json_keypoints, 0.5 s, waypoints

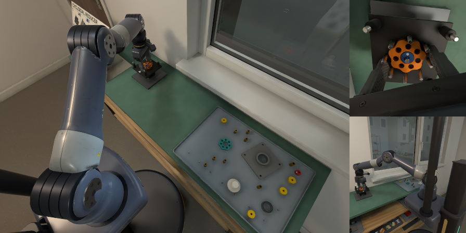R 576 402 88, 0 0 -100, -92 -39 0, 68. Base. Camera 219 -229 691, 32 40 -86, 70 -71 -7
{"arm": {"points": [576.1, 402.6, 207.7, 616.4, 419.6, 87.5, 535.0, 385.1, 87.9]}, "base": [0.0, 0.0, 0.000]}

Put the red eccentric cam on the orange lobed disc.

{"arm": {"points": [576.0, 400.5, 231.7, 599.5, 410.0, 111.6, 551.6, 389.6, 111.9]}, "base": [0.1, -0.1, 0.000]}
